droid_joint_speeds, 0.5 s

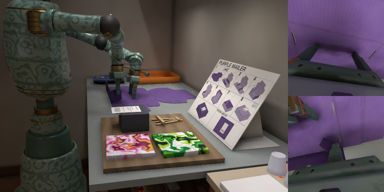R joints 95 23 -121 105 -118 71 -117, 404 -97 882, 0 0 -100, 2 -100 0, 0. L joints 73 0 -93 50 -127 93 -156, 498 8 836, -13 0 -99, 1 -100 0, 110. Torso joints 372. Base. Camera 265 -1494 1237, 19 95 -26, 98 -20 1

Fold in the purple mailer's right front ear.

[-0.04, -0.14, 0.02, 0.09, -0.10, 0.04, 0.25, 1.00, 0.00, 0.01, 0.00, 0.03, 0.00, 0.00, 0.02, 0.00, 0.000, 0.000, 0.000, 0.000]
